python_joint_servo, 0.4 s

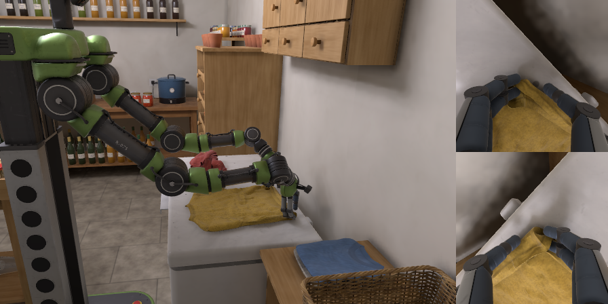R joints 0 42 55 40 -61 118, 800 -142 878, 23 10 -97, -60 -77 -22, 34, tips 0 -26 145, 12 26 146, -12 25 146. L joints -5 42 56 37 -58 123, 799 90 880, 23 -9 -97, 61 -76 22, 34, tips 0 26 145, 12 -25 147, -12 -25 147. Torso joints 587. Base. Camera 392 -1189 1484, 14 94 -32, 99 -15 1
right.servo_j([-0.005, 0.731, 0.968, 0.703, -1.066, 2.061])
right.gripper.move(0.034)
right.move_thumb(0.000, -0.026, 0.145)
right.move_index(0.012, 0.026, 0.146)
right.move_middle(-0.012, 0.025, 0.146)
left.servo_j([-0.090, 0.732, 0.970, 0.645, -1.006, 2.147])
left.gripper.move(0.034)
left.move_thumb(0.000, 0.026, 0.145)
left.move_index(0.012, -0.025, 0.147)
left.move_middle(-0.012, -0.025, 0.147)
torso.move(0.587)
base.move(0.000, 0.000, 0.000)

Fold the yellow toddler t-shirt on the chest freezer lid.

right.servo_j([0.028, 0.823, 0.801, 0.753, -1.071, 1.909])
right.gripper.move(0.035)
right.move_thumb(0.000, -0.027, 0.145)
right.move_middle(-0.012, 0.026, 0.146)
left.servo_j([-0.056, 0.810, 0.831, 0.696, -1.019, 1.998])
left.move_thumb(0.000, 0.027, 0.146)
